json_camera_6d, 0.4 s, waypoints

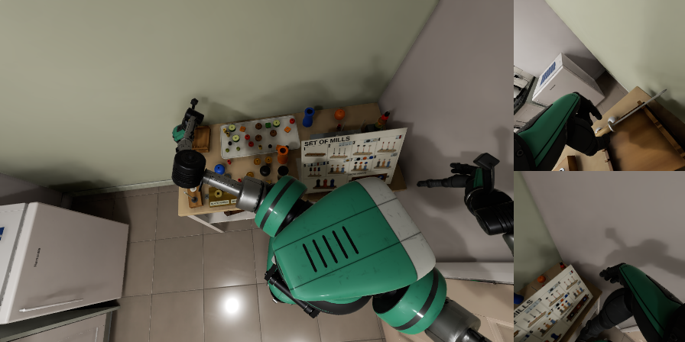R 488 12 628, -25 -10 96, 91 -37 19, 96, tips 15 -12 123, 21 106 124, 4 106 125, -13 107 122, -28 104 102. L -346 -156 1163, 9 41 91, 100 -4 -8, 18, tips 15 -24 124, 15 -70 125, 6 -43 74, -10 -40 66, -21 -39 59. Base. Camera 1070, -9 -36 -93
{"right": {"position": [0.488, 0.012, 0.628], "rotation": [-0.339, -0.923, -0.181, 0.908, -0.372, 0.193], "gripper": 0.096, "thumb": [0.015, -0.012, 0.123], "index": [0.021, 0.106, 0.124], "middle": [0.004, 0.106, 0.125], "ring": [-0.013, 0.107, 0.122], "little": [-0.028, 0.104, 0.102]}, "left": {"position": [-0.346, -0.156, 1.163], "rotation": [-0.004, -0.913, 0.409, 0.996, -0.040, -0.080], "gripper": 0.018, "thumb": [0.015, -0.024, 0.124], "index": [0.015, -0.070, 0.125], "middle": [0.006, -0.043, 0.074], "ring": [-0.010, -0.040, 0.066], "little": [-0.021, -0.039, 0.059]}, "base": [0.000, 0.000, 0.000]}

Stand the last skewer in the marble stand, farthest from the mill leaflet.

{"right": {"position": [0.488, 0.012, 0.628], "rotation": [-0.339, -0.923, -0.181, 0.908, -0.372, 0.193], "gripper": 0.096, "thumb": [0.015, -0.012, 0.123], "index": [0.021, 0.106, 0.124], "middle": [0.004, 0.106, 0.125], "ring": [-0.013, 0.107, 0.122], "little": [-0.028, 0.104, 0.102]}, "left": {"position": [-0.344, -0.146, 1.185], "rotation": [-0.009, -0.915, 0.403, 0.996, -0.045, -0.080], "gripper": 0.010, "thumb": [0.015, -0.031, 0.123], "index": [0.015, -0.063, 0.124], "middle": [0.006, -0.043, 0.073], "ring": [-0.010, -0.040, 0.066], "little": [-0.021, -0.039, 0.058]}, "base": [0.000, 0.000, 0.000]}
